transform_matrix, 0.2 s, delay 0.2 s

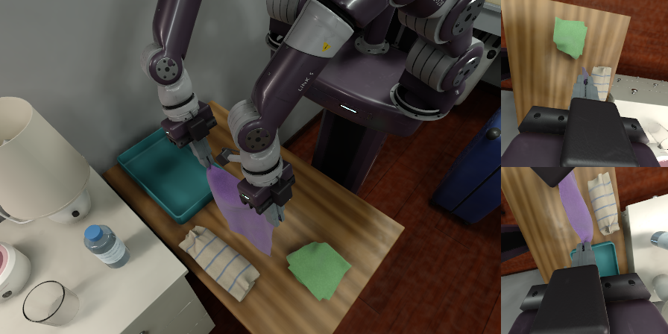R 476 -87 267, -1 31 -95, 100 -8 -4, 2. L 475 114 252, -1 26 -97, 100 -3 -1, 5. Base. Camera 706 275 790, -43 -42 -80, -68 73 -2
right matrix: 0.091 0.996 -0.008 0.476 0.948 -0.084 0.307 -0.087 0.305 -0.036 -0.952 0.267; gripper: 0.002
left matrix: 0.037 0.999 -0.005 0.475 0.966 -0.034 0.256 0.114 0.256 -0.014 -0.967 0.252; gripper: 0.005
base: 0.000 0.000 0.000

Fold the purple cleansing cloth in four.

right matrix: 0.057 0.998 0.028 0.465 0.957 -0.062 0.282 -0.092 0.283 0.011 -0.959 0.252
left matrix: 0.046 0.999 0.028 0.462 0.963 -0.052 0.263 0.110 0.264 0.014 -0.964 0.238; gripper: 0.003
